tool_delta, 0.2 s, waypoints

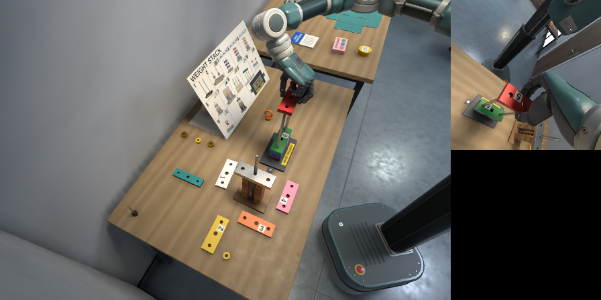R 187 565 579, -4 99 -12, 89 -2 -45, 38, tips 15 12 125, 24 64 126, 6 65 126, -10 41 58, -20 38 54. Base. Camera 868, -3 82 57, 100 4 0

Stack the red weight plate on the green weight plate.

R501498506500501499486t503536492i498482494m499484493r500500499l501500500 B501500500
